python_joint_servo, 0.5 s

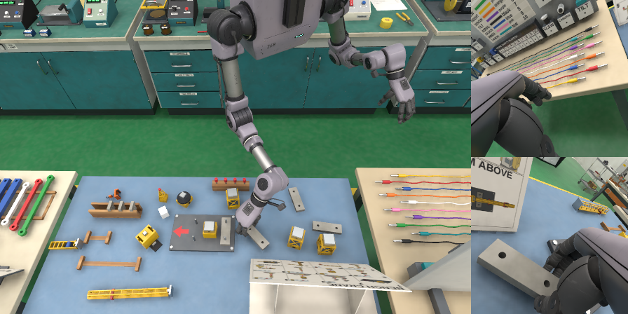R joints 10 1 72 -36 -76 85, 471 -378 751, 0 0 -100, 22 -98 0, 30, tips 15 24 124, 22 69 125, 5 69 125, -12 41 58, -27 39 53. L joints -11 28 138 19 -87 20, 395 329 968, 0 0 -100, -100 0 0, 96, tips 15 12 123, 26 -105 124, 5 -106 125, -16 -106 122, -40 -102 103. Torso joints 494. Base. Camera 880 -611 1802, -56 26 -79, 47 88 -4
right.servo_j([0.167, 0.015, 1.260, -0.635, -1.320, 1.476])
right.gripper.move(0.030)
right.move_thumb(0.015, 0.024, 0.124)
right.move_index(0.022, 0.069, 0.125)
right.move_middle(0.005, 0.069, 0.125)
right.move_ring(-0.012, 0.041, 0.058)
right.move_little(-0.027, 0.039, 0.053)
left.servo_j([-0.186, 0.488, 2.404, 0.326, -1.511, 0.353])
left.gripper.move(0.096)
left.move_thumb(0.015, 0.012, 0.123)
left.move_index(0.026, -0.105, 0.124)
left.move_middle(0.005, -0.106, 0.125)
left.move_ring(-0.016, -0.106, 0.122)
left.move_little(-0.040, -0.102, 0.103)
torso.move(0.494)
base.move(0.000, 0.000, 0.000)

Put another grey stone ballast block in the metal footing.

right.servo_j([0.099, 0.163, 1.559, -0.497, -1.655, 1.588])
right.gripper.move(0.015)
right.move_thumb(0.018, 0.051, 0.116)
right.move_index(0.021, 0.053, 0.121)
right.move_middle(0.005, 0.056, 0.121)
right.move_ring(-0.012, 0.042, 0.056)
right.move_little(-0.027, 0.040, 0.051)
left.servo_j([-0.187, 0.487, 2.405, 0.325, -1.512, 0.353])
